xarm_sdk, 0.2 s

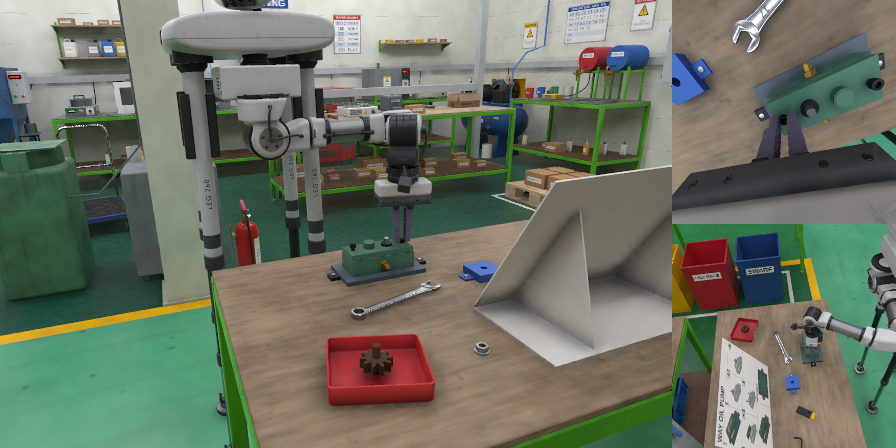R 593 208 72, 0 0 -100, -21 -98 0, 11. Base. Camera 1435 -237 414, -90 31 -31, 34 94 -3
arm.set_servo_cartesian([593.5, 207.6, 72.1, 179.9, 0.0, -12.1])
arm.set_gripper_position(81)
base.move(0.0, 0.0, 0.0)

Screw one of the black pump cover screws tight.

arm.set_servo_cartesian([594.1, 208.3, 72.1, 180.4, -0.2, -13.1])
arm.set_gripper_position(203)
base.move(-0.1, 0.2, 0.0)
